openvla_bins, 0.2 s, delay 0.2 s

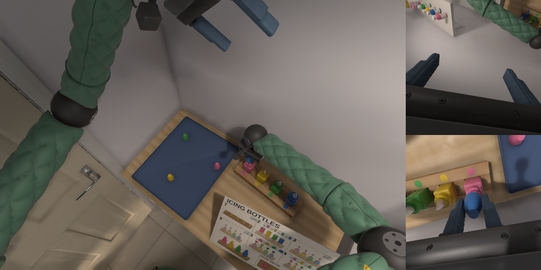R 208 105 1067, 6 49 87, -73 -57 37, 28. L 63 -158 378, 76 46 45, -44 -14 89, 110. Base. Camera 1169, -6 -49 -87

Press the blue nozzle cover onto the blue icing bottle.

156 146 114 128 128 128 43 128 128 128 128 128 128 255 128 128 128
